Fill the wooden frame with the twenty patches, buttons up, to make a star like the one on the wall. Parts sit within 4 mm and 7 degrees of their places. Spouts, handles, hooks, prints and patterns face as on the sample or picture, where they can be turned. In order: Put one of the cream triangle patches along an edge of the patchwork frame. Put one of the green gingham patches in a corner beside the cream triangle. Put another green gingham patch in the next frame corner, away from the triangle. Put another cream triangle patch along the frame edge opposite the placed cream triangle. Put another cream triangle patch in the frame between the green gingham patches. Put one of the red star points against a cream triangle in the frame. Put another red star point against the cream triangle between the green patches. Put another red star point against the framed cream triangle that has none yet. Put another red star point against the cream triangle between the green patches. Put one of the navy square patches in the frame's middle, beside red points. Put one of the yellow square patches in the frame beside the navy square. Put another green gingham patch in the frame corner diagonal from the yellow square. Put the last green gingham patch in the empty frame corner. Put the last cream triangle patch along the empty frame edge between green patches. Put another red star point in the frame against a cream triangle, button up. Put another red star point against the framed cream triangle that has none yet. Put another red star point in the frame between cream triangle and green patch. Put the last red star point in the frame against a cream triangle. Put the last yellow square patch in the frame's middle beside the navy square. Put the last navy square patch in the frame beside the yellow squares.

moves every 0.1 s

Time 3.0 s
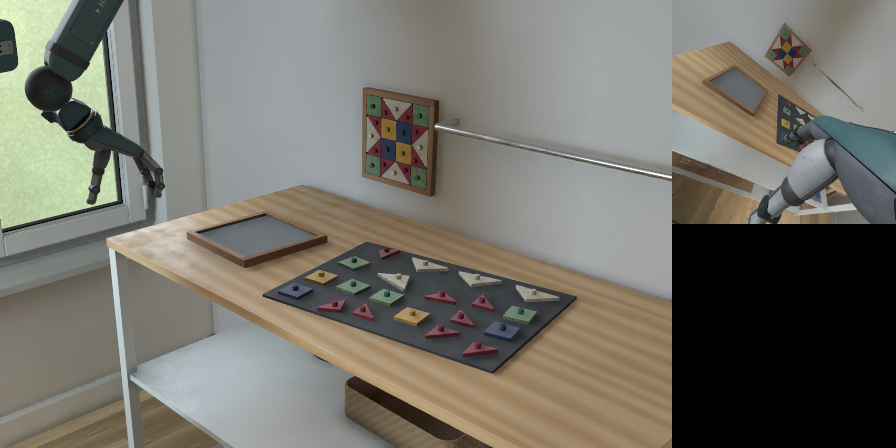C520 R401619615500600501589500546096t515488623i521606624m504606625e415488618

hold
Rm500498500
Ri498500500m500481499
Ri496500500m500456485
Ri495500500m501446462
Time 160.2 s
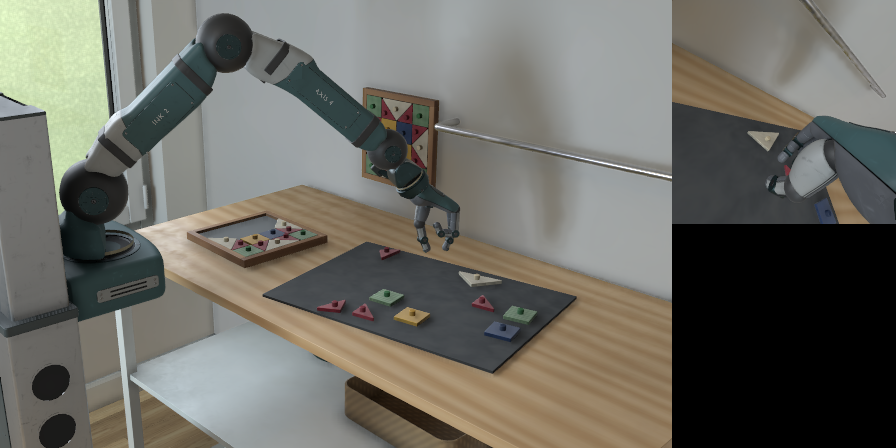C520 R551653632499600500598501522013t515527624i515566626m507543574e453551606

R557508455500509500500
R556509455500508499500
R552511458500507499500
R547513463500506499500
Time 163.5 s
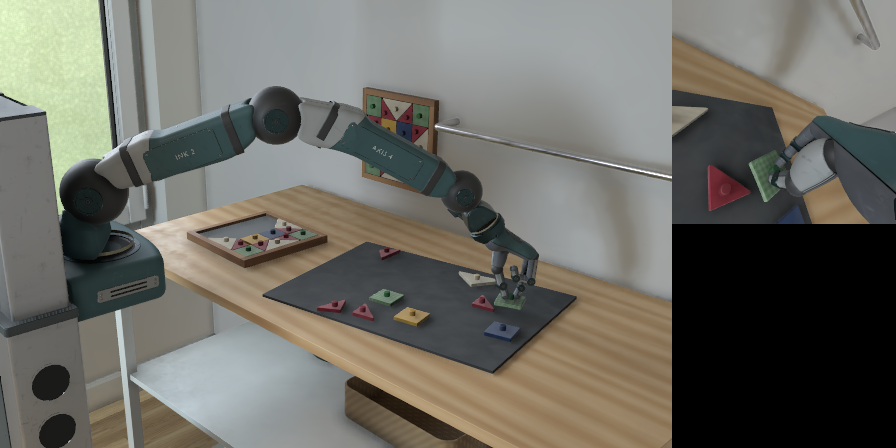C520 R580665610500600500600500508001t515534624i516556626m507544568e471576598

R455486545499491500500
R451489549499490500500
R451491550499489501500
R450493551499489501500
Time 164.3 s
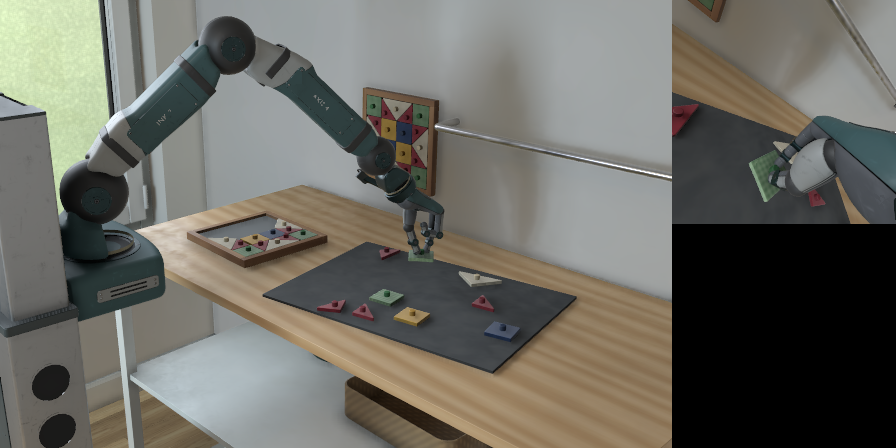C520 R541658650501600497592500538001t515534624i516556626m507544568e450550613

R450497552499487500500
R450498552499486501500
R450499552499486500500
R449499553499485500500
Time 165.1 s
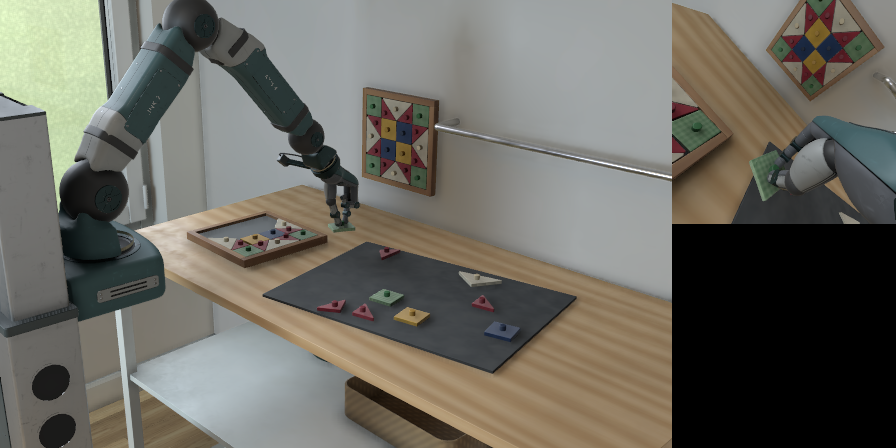C520 R500657691504600495569501573001t516534624i516556626m507544568e433543628

R448501552499485500500
R448502552499485500500
R448503552500485499500
R448504552500485499500
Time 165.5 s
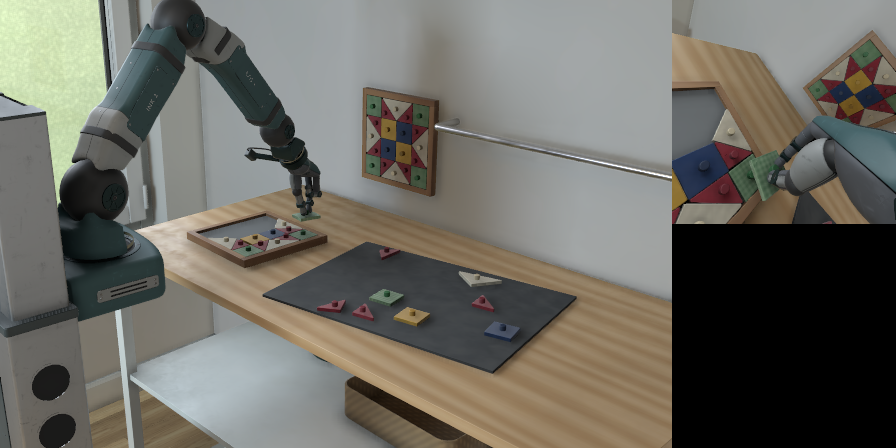C520 R480658711506600495551501586001t516534624i516556626m507544568e426545636

R448505551500485500500
R452506547500487500500
R457507542500489500500
R466507533500491500500
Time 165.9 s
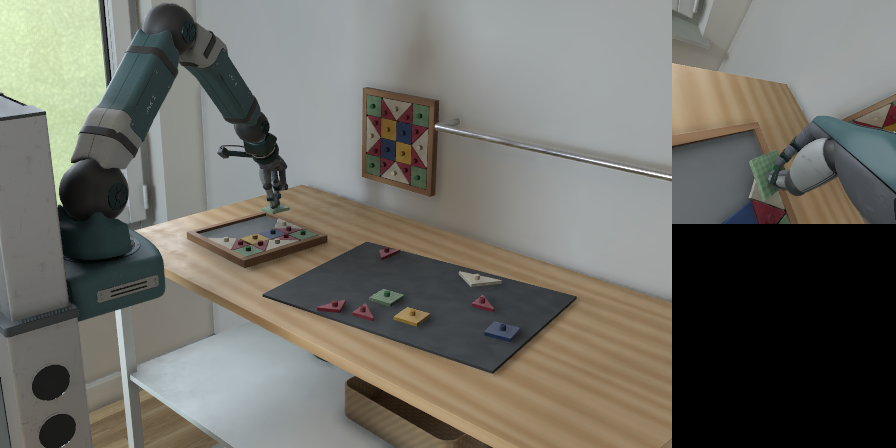C520 R461660730508600495534502594001t516534624i516556626m507544568e420549645

R475508524500494500500
R484508515501496500500
R490507509
R495504504
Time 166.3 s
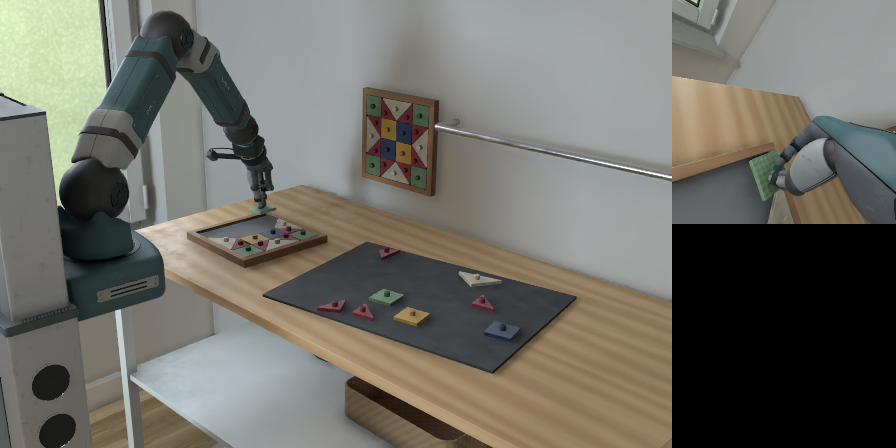C520 R454664738508600496528502596001t516534624i516556626m507544568e418552650

hold
R499500500500500500500
hold
hold
hold
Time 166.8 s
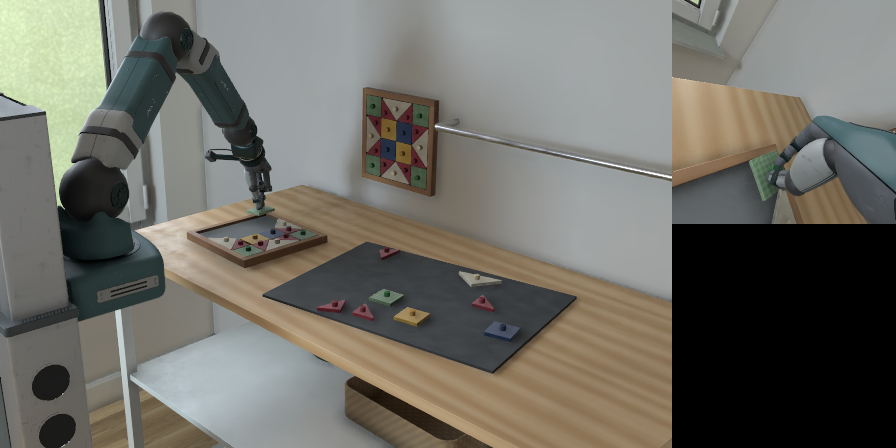C520 R453664738508600496528502596001t516534624i516556626m507544568e418553650

R502505499501502501500
R503511499501504502500
R502513499
R501511500
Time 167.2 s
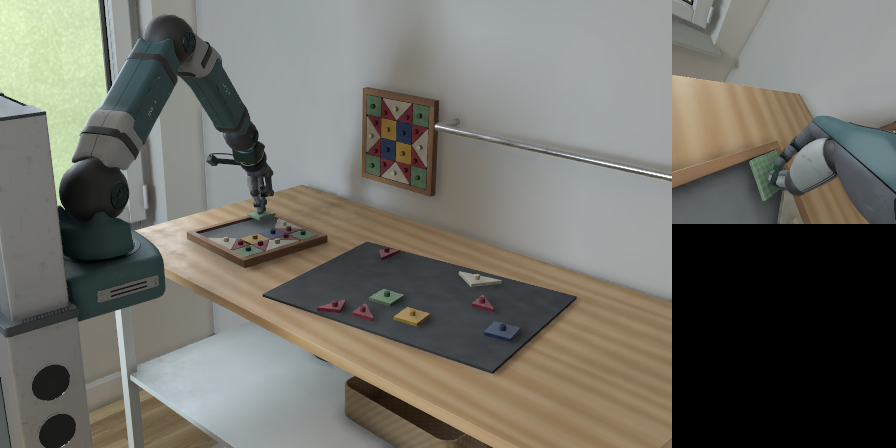C520 R454667738506600496531501595001t516534624i516556626m507544568e419554652

R501506502
R503503505
R503502505
R502502504
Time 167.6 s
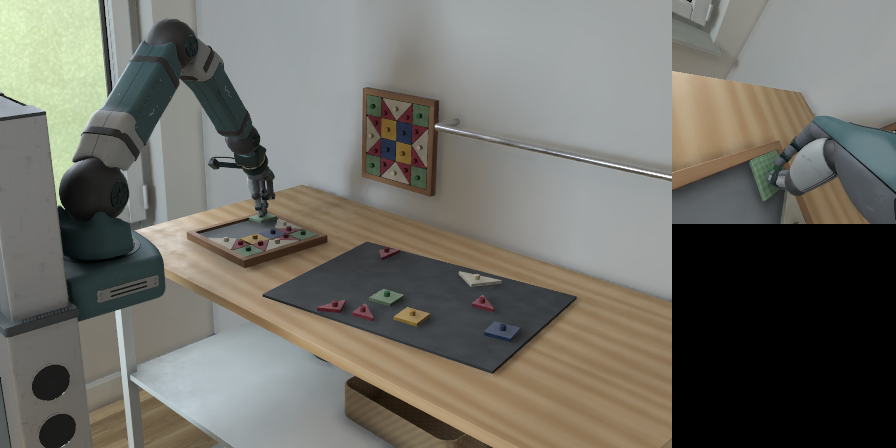C520 R454669739506600496531501595001t516534624i516556626m507544568e420556653

R501501503
R500501501t500503499i500497499
Rt500501500i500499500
Rt500499500i500501500
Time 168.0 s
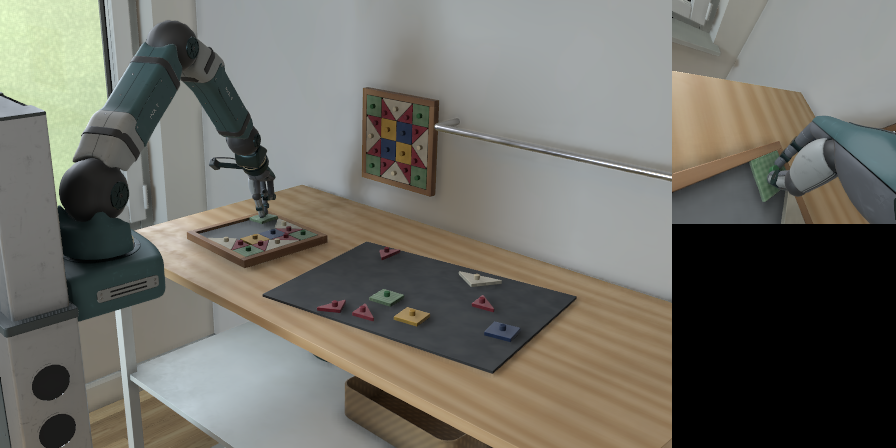C520 R455670740506600496531501595002t516533625i516556626m507544568e420557654

Rt500497500i500503500
Rt501495500i500505500
Rt500492500i499510500m500500502
Rt500497500
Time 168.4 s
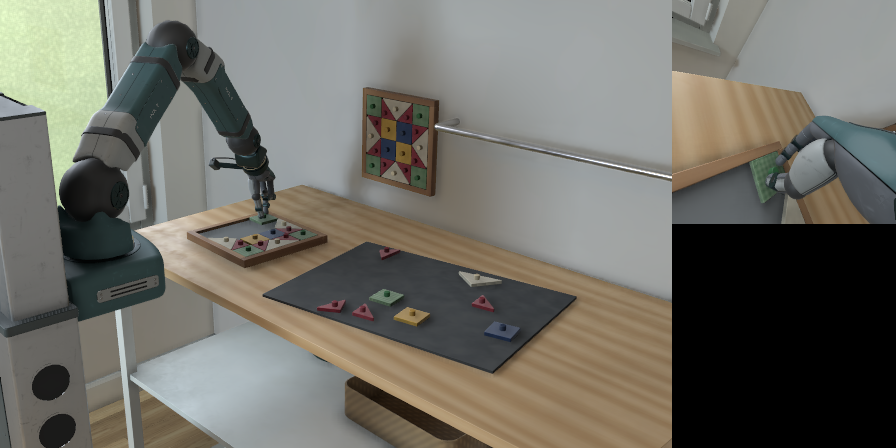C520 R455670740506600497531501595010t516527625i516561626m507544569e420557654

Rm500500502
Rm500500502
Rm500500502
Rm500500502
Rm500500502
hold
Rm500500502
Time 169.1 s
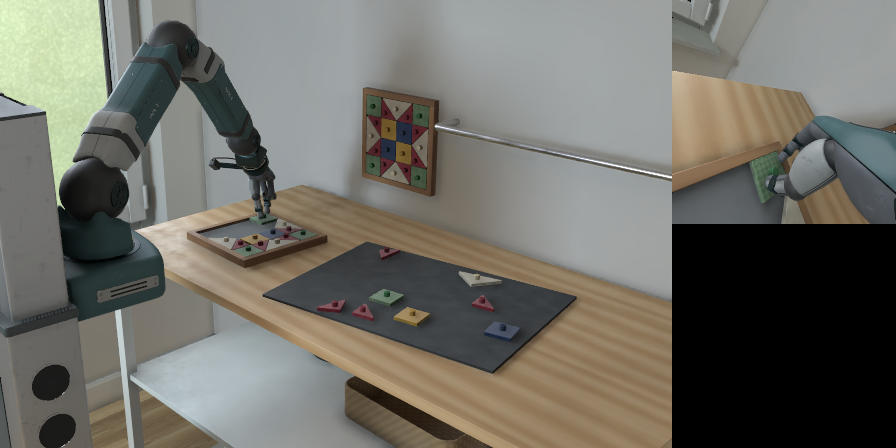C520 R455670740506600497531501595013t516527625i515567626m507544574e420557654

Ri500499500
R500499500
R500493499
R498486495
R491484479501502501500
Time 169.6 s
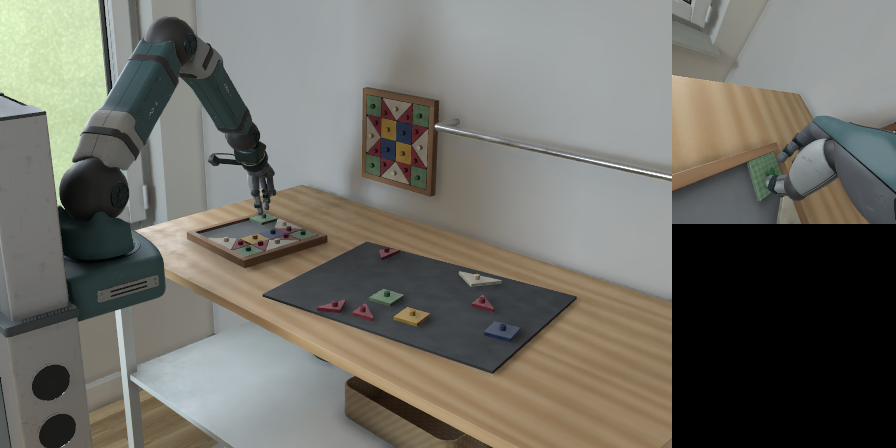C520 R454666738506600497531501595013t516527625i515566626m507544574e419555652

R484487462501503502500
R478492448501503502500
R474495441501504502500
R474498442501504503500
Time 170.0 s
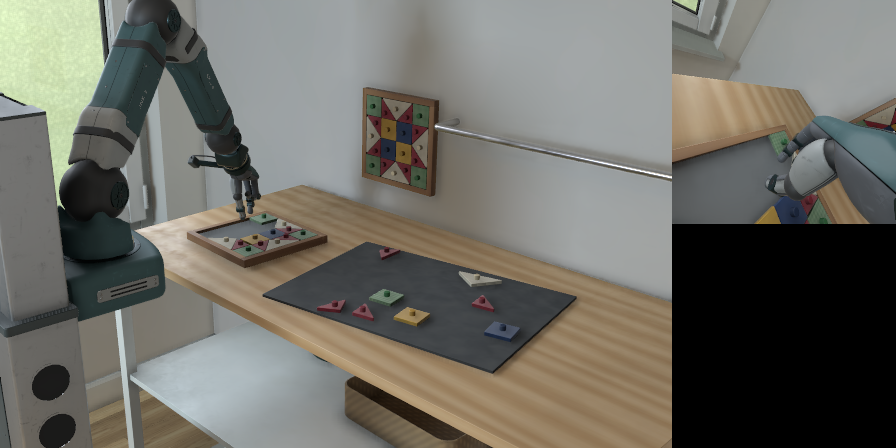C520 R444663717503600499536500593013t516527625i515566626m507544574e415543641

R476500446501504503500
R482501458500503502500
R487502470500502502500
R491503481
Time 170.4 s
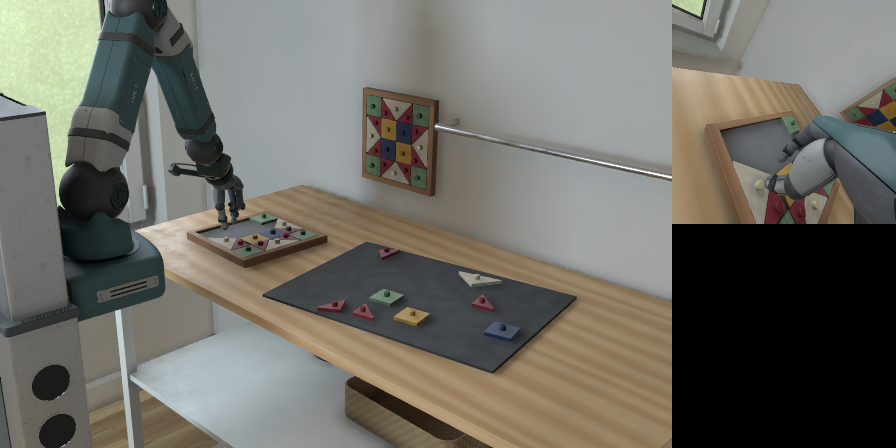C520 R437664701500600500540500592013t516527625i515566626m507544574e411536631

R494503487
R497501493
hold
hold
hold
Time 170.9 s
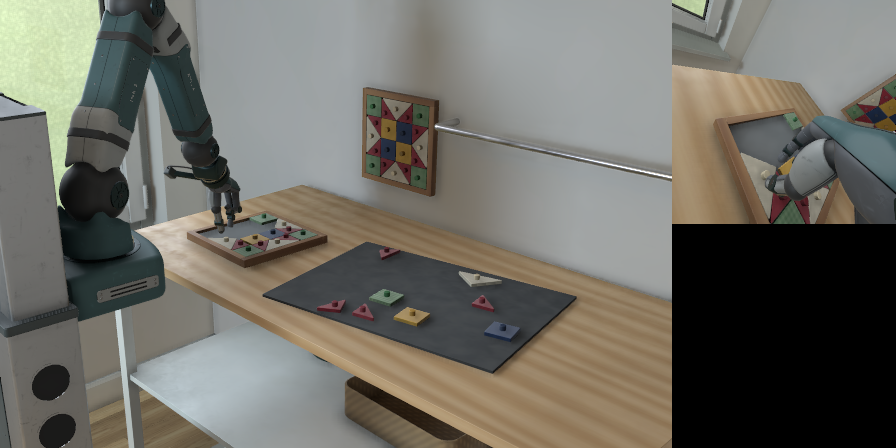C520 R436664699500600500540500592013t516527625i515566626m507544574e410535630

hold
R496505498
R492509496500499500500
R489511495500498500500
R490511496500498500500
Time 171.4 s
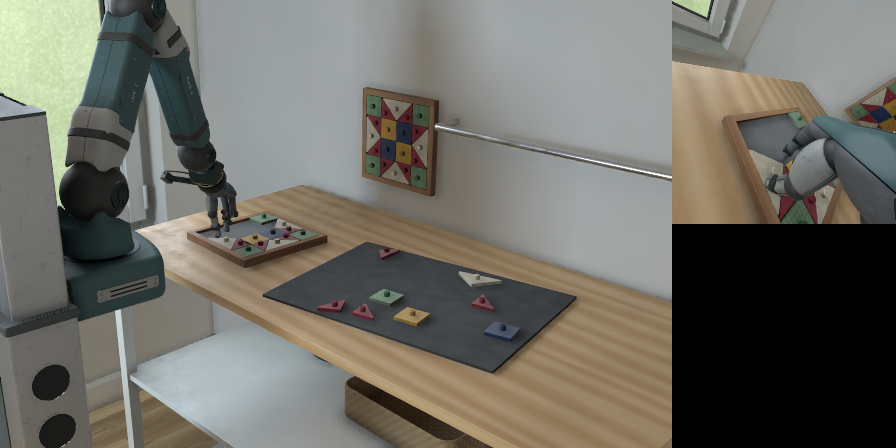C520 R433667697500600500539500592013t516527625i515566626m507544574e410536632

R493510498
R497509499
R500505499
R502502498
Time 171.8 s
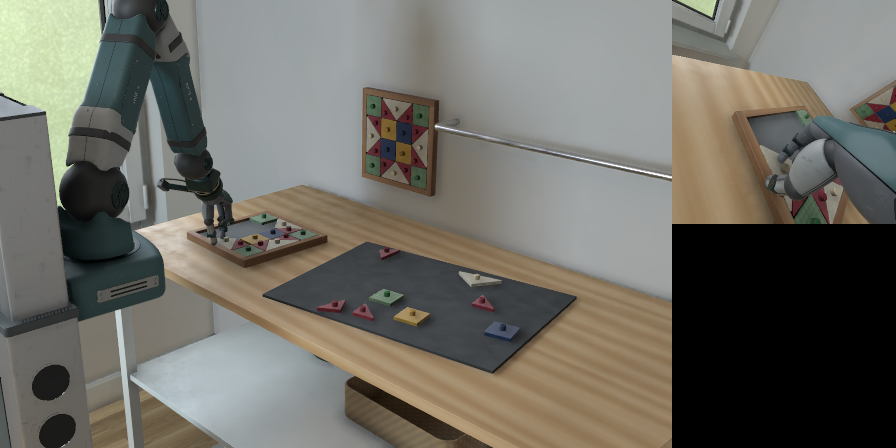C520 R432670697500600500538500593013t516527625i515566626m507544574e410538634

R502500497
R502500497500501500500t499500500i499500499
hold
hold
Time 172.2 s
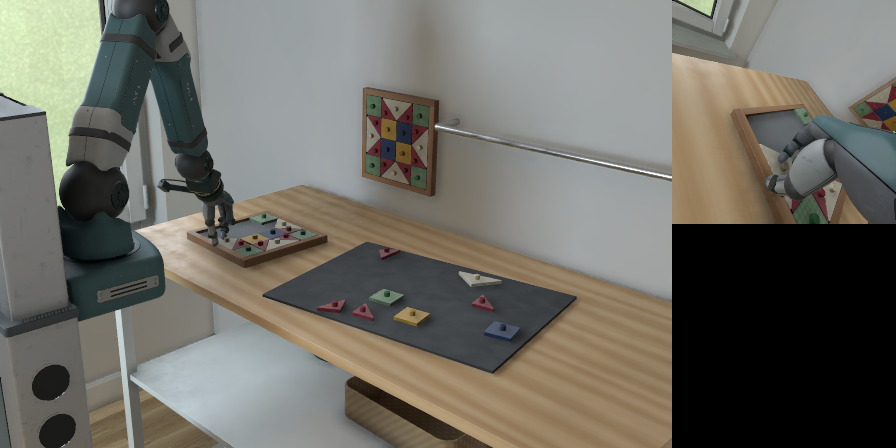C520 R432671696500600500538500592013t515527625i515566625m507544575e411538634

R501500500
hold
R500499501
R499496501
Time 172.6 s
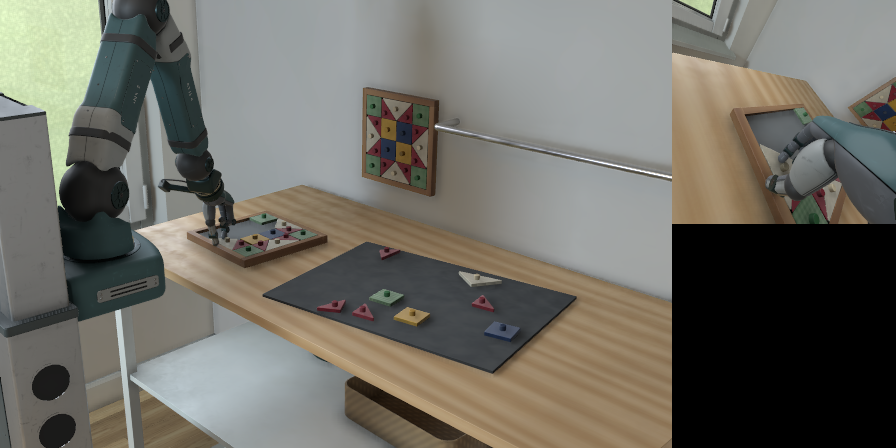C520 R432671696500600500538500592013t515527625i515566625m507544575e411538634

R498493501500499500500
R498490501
R499489501
R500489500
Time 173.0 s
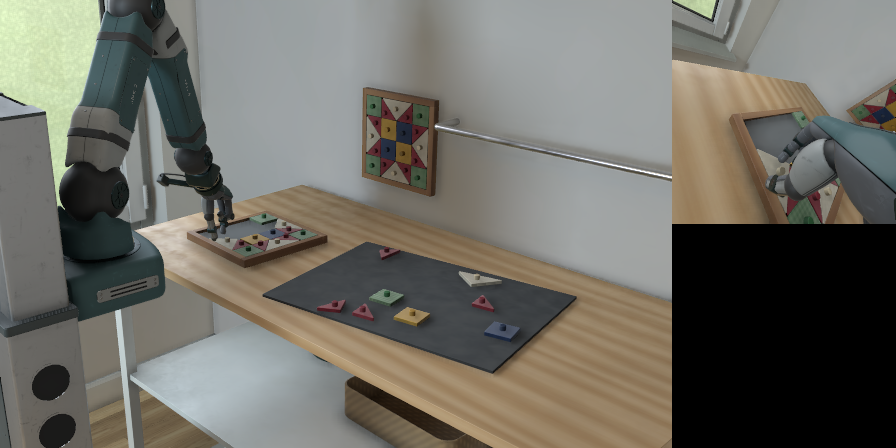C520 R432667696500600500538500593013t515527625i515566625m507544575e409536631

R500491500
R500494500
R500497500
hold
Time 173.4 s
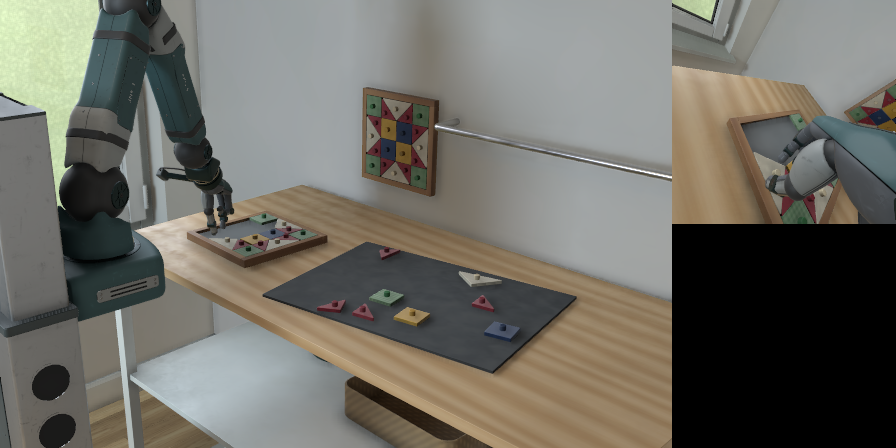C520 R432664696500600500538500593013t515527625i515566625m507544575e408535629

hold
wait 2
R502492500
R505485498500501500500
R520482492500506500500
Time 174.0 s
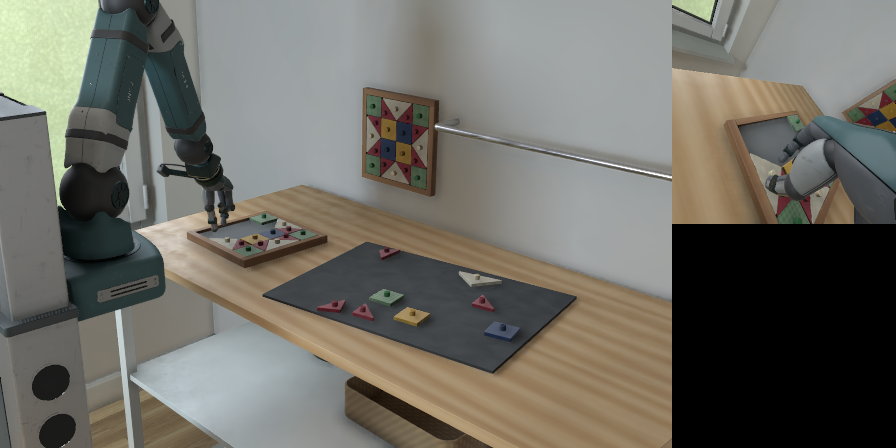C520 R433661696500600500538500592013t515527625i515566625m507544575e407533626

R538485485500511500500
R554489478500515500500
R561492471500517500500
R564494467500518500500
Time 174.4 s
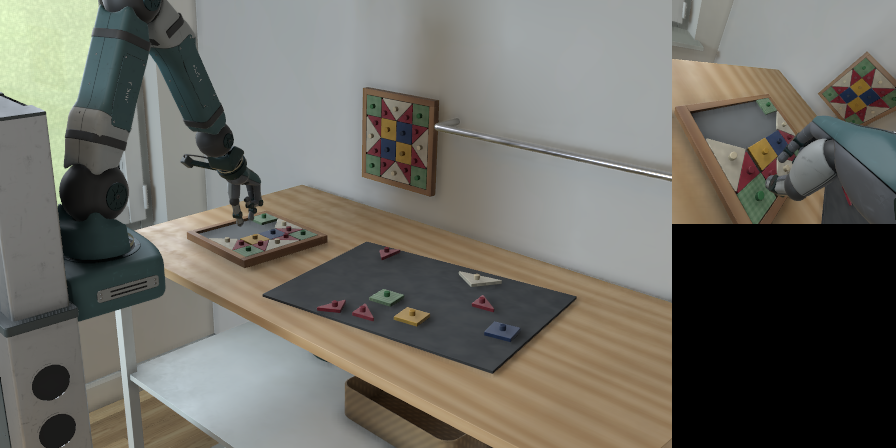C520 R451656688499600500555500583013t515527625i515566625m507544575e411531619

R565496464500518499500
R564499460499517499500
R563500458499517499500
R562500455499518500500
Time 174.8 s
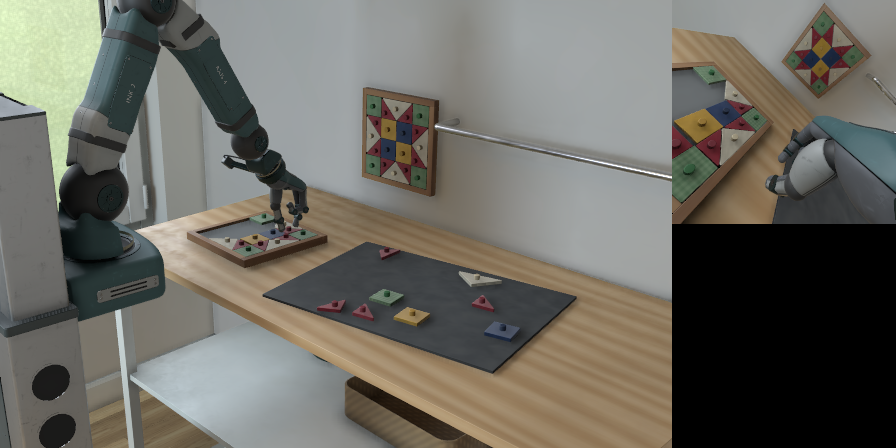C520 R476655673500600500574500567013t515527625i515566625m507544575e418532615

R560501453500517500500
R558502450500517499500
R556503448500516499500
R554505446499516499500
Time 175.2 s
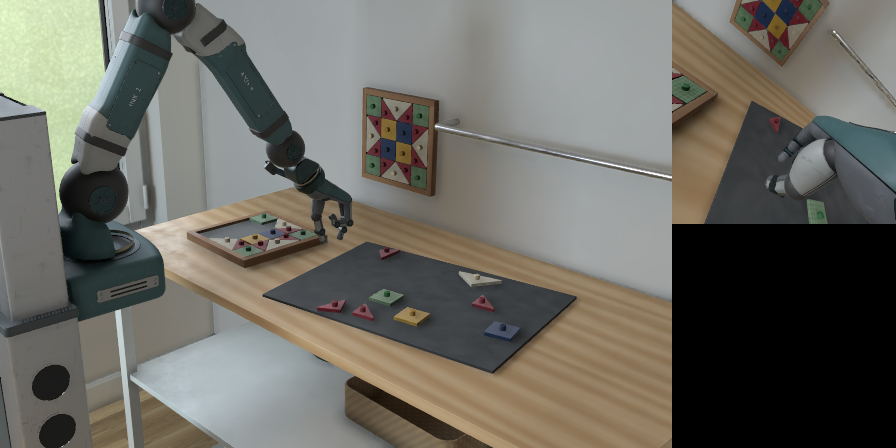C520 R499656655499600500588500547013t515527625i515566625m507544575e427534611

R551506445499515499500
R546508446500514500500
R540509450500513500500
R530509460500510499500
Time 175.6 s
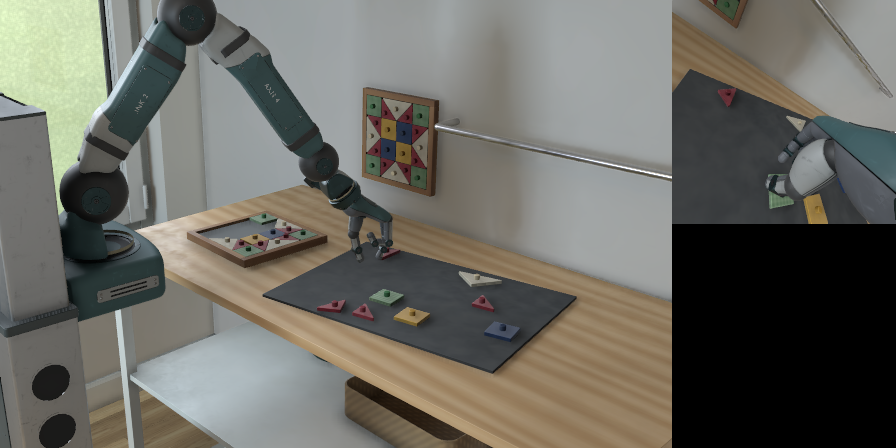C520 R518658635499600500596501528013t515527625i515566625m507544575e437538606

R521509470499506499500
R512509481499504499500
R507509488
R504506494
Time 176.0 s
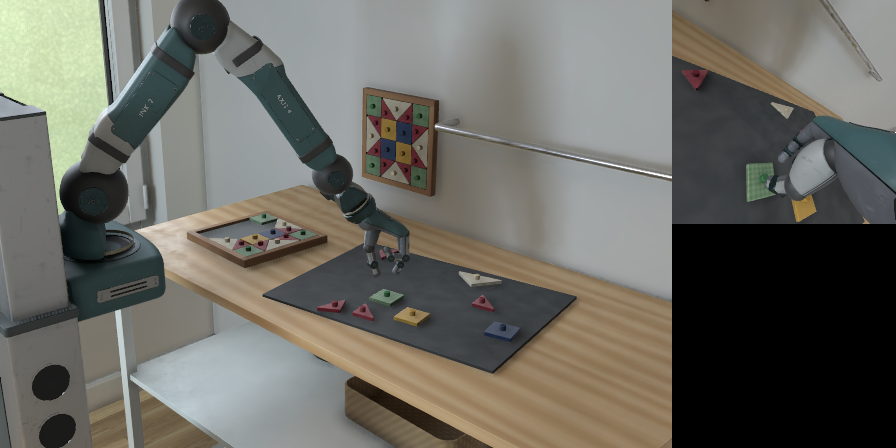C520 R524662626500600500598500522013t515527625i515566625m507544575e442541604

hold
hold
hold
hold
R500508499
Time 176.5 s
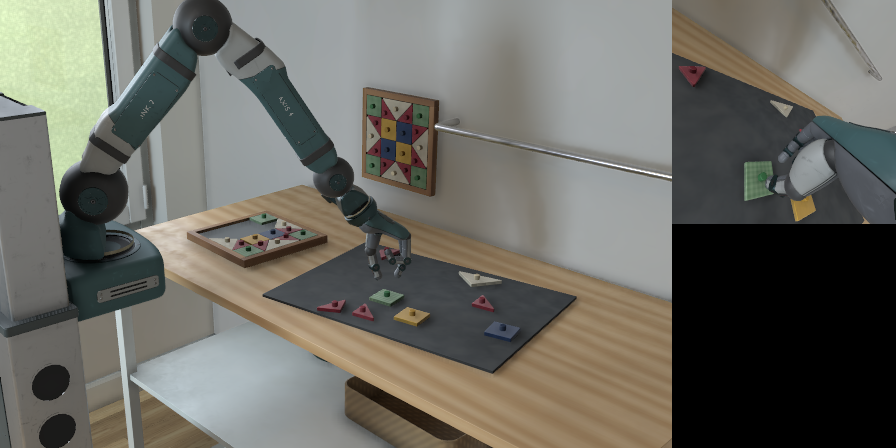C520 R524663625500600500598500522013t515527625i515566625m507544575e443542603

R500515498
R500519499500501500500
R500518499t500506500i500496501
R500514500
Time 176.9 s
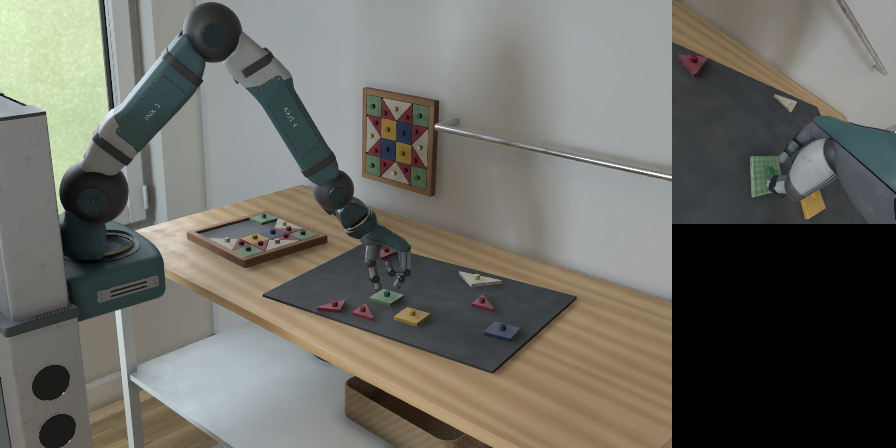C520 R524670625500600500598500521011t515528625i515565626m507544575e447545604

R500509500t500506500i501494500
R500504500500500500500t500506500i501492500
Rt500505500i501493500
Rt500501499i501493499
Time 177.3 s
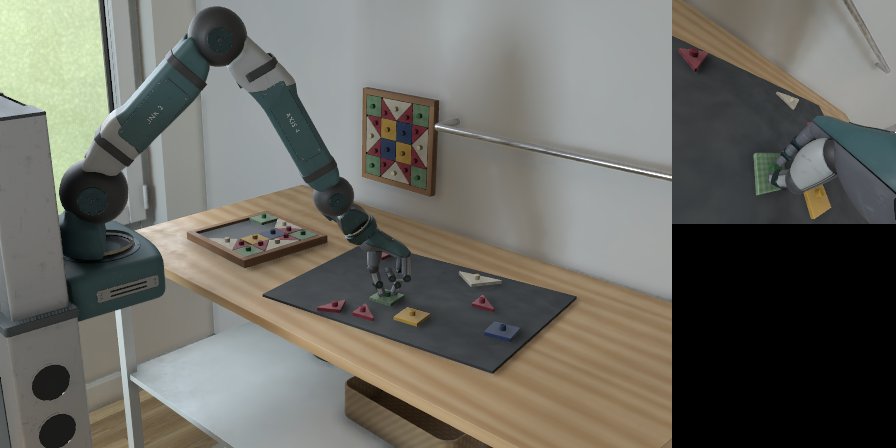C520 R524672625500600500598500521002t515534625i516558627m507544575e449546605

Rt500503499
Rt501506498i501494498m500499498
Rt501507498m500500497
Rm500500497
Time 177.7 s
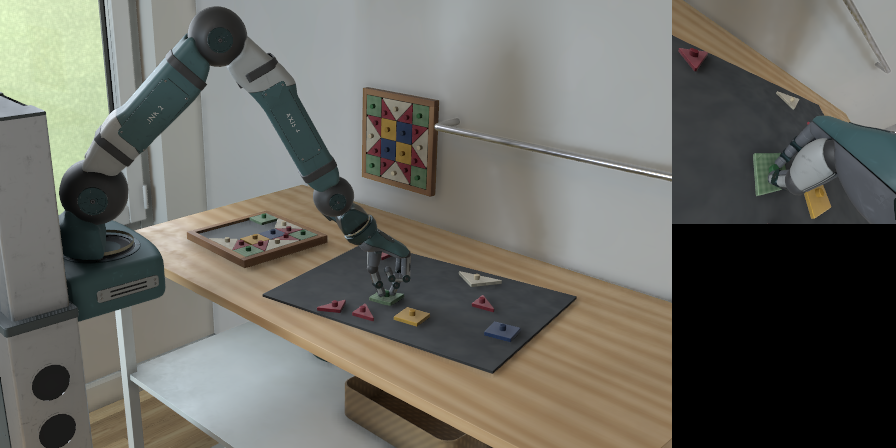C520 R524672625500600500598500521001t515534625i516556626m507544573e449546604

Rm500500497
R500500500
R499493501m500500497
R496485503500499500500
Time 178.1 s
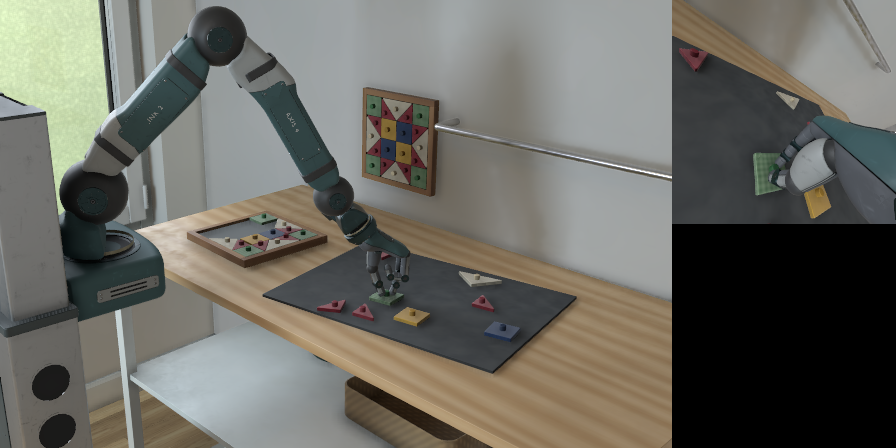C520 R524671625500600500598500521001t515535624i516557626m507544570e448546604

R485477513499496500500
R472475525499491500500
R459479538498487500500
R451484545498483500500
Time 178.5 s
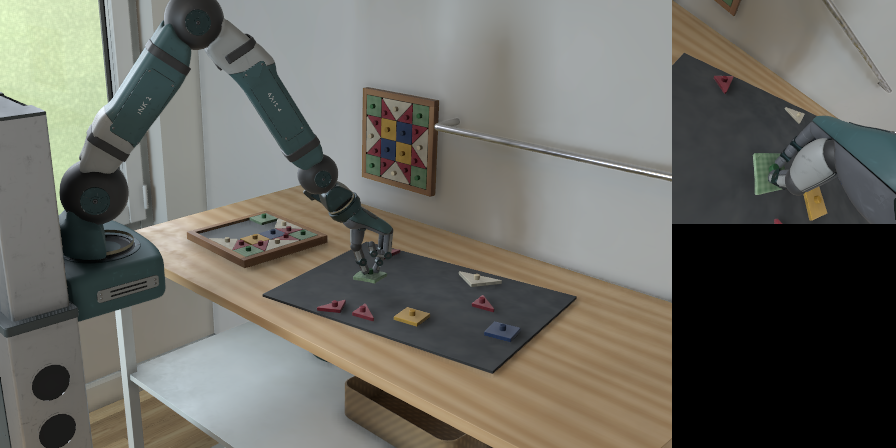C520 R514662634500600498595500532001t515535624i516557626m507544568e437538606

R448488549497481500500
R446490550497480500500
R445493551497479500500
R444495552498478499500
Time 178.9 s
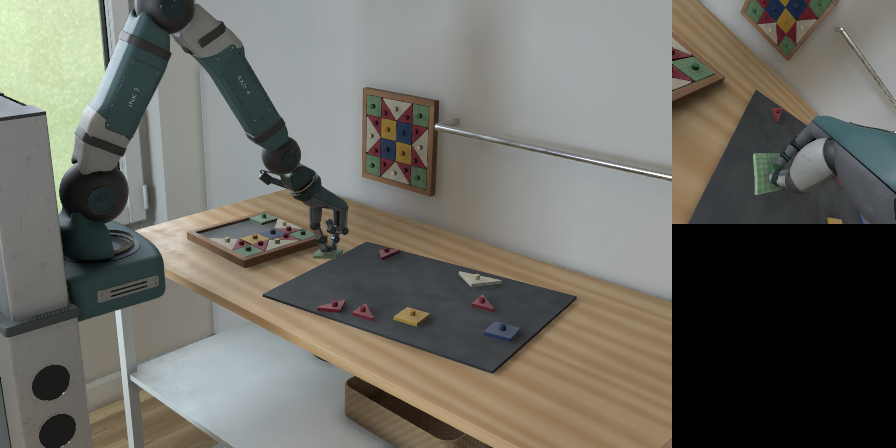C520 R492658653502600494582502557001t515535624i516557626m507544568e425533611

R444496552498478499500
R444497552498477499500
R443499552498477499500
R442500553498477499500
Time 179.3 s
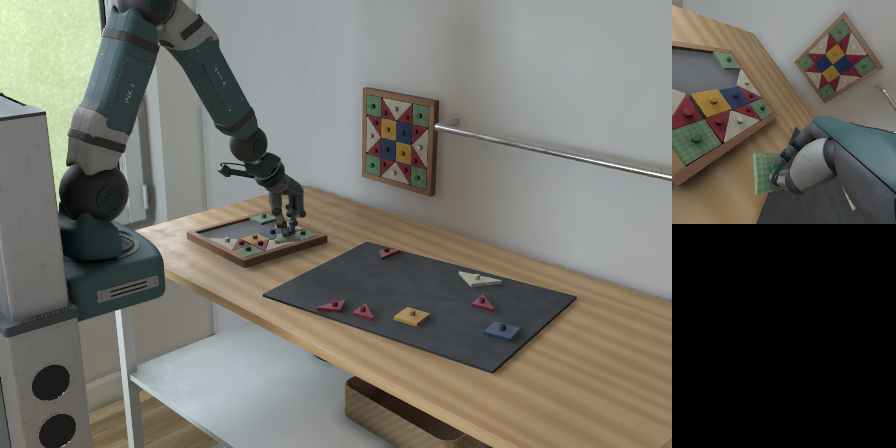C520 R471656673507599492560502580001t515535624i516557626m507544568e416532615

R442500552498477499500
R441501552498477499500
R441503552498477498500
R442505551499478498500
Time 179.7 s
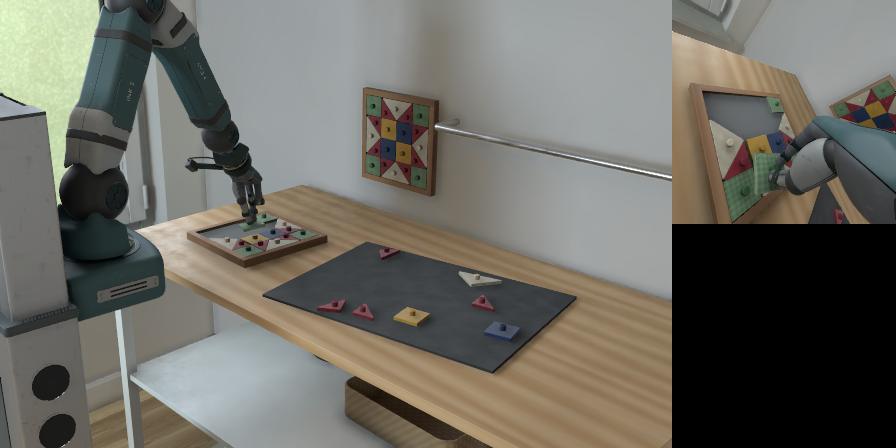C520 R449657693512599491531505595001t515535624i516557626m507544568e411533623

R444507548499480498500
R449508543499482499500
R459509534500487499500
R470509525500491499500
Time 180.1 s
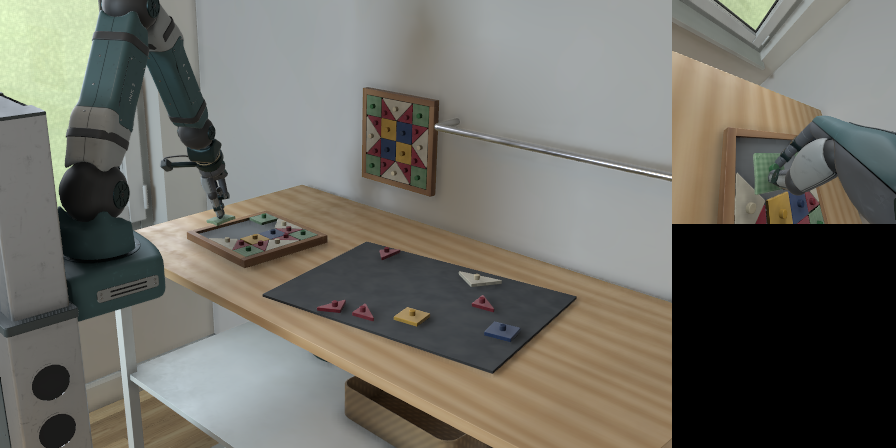C520 R430660710517598493507506600001t515535624i516557626m507544568e407536633

R481509516501495500500
R487509509501497500500
R493505504
R497502501
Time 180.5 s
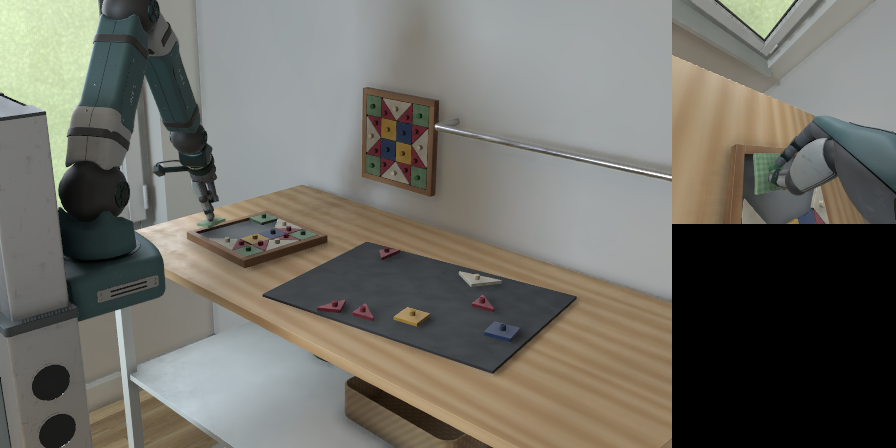C520 R425663714518598494501505600001t515535624i516557626m507544568e405539637

hold
hold
hold
R501506500499499500500
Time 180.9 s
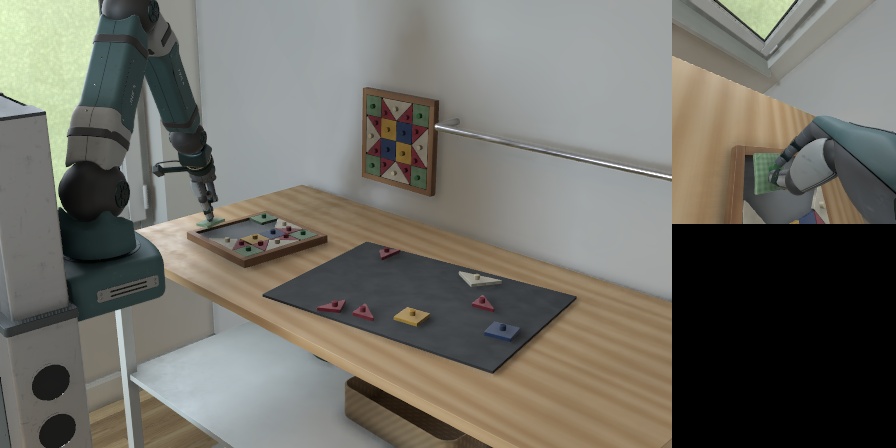C520 R425663714518598495501505600001t515535624i516557626m507544568e405539637

R501511500499499499500
R501512501
R500510500
R498506499500499500500
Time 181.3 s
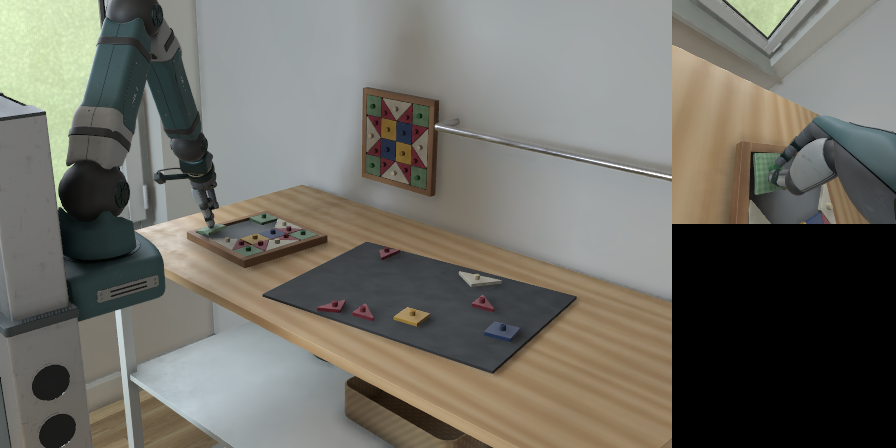C520 R425668714518598494500506600001t515535624i516557626m507544568e406541640

R496503499
R495501499500499500500
R496501499500499500500
R498503500
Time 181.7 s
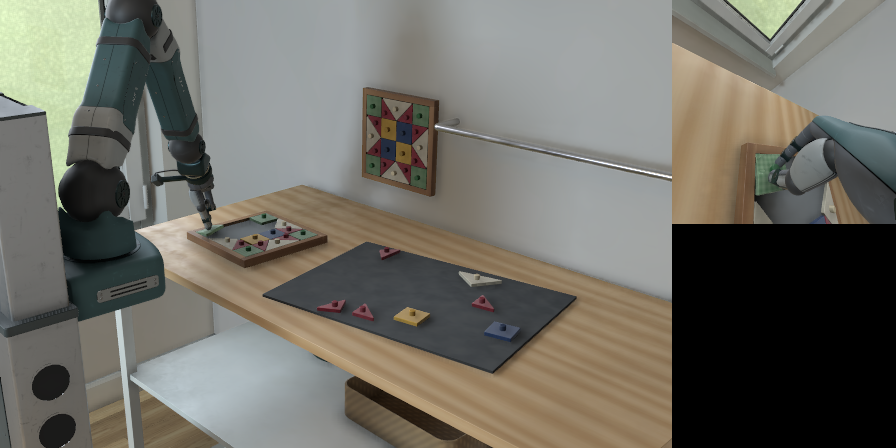C520 R423669714519598494498506600001t515535624i516557626m507544568e406541641

R499504500t500504499i501496498
Rt500501500i500498500
Rt501499500i500501500
Rt501497500i500503500
